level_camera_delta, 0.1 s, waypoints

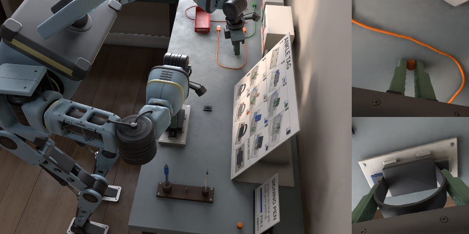R -5 993 912, -1 100 0, -13 0 -99, 94. L 243 1039 1300, 14 99 1, 7 0 -100, 14. Base. Camera 1054, 0 74 67, 100 0 0

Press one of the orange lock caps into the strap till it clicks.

R500500500500500500514 L501500500500500500486 B500500500
